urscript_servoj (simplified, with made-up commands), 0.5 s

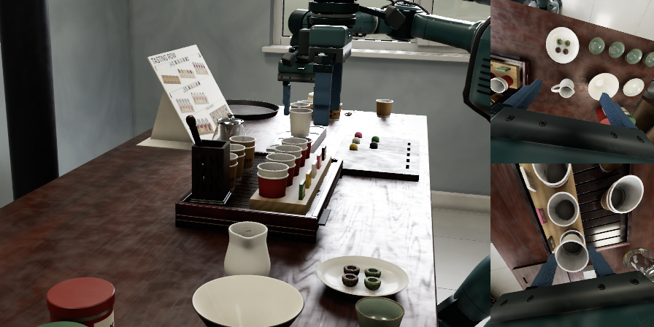R joints 99 38 -97 86 -83 90 -43, 520 -199 180, 0 0 -100, 100 0 0, 58. L joints -18 114 32 106 115 -95 27, 381 387 301, 0 0 -100, 0 100 0, 110. Torso joints 337. Base. Camera 264 1299 476, 24 -93 -27, -97 -26 2
right: servoj([1.7267, 0.6696, -1.6890, 1.5047, -1.4476, 1.5627, -0.7462])
right: rq_move(120)
left: servoj([-0.3105, 1.9890, 0.5546, 1.8509, 2.0123, -1.6546, 0.4781])
left: rq_move(0)
set_torso([0.337])
set_base([0.000, 0.000, 0.0000])

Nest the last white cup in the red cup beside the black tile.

right: servoj([1.6818, 0.6739, -1.7036, 1.5154, -1.4804, 1.5173, -0.7408])
right: rq_move(123)
set_base([0.000, 0.000, 0.0001])
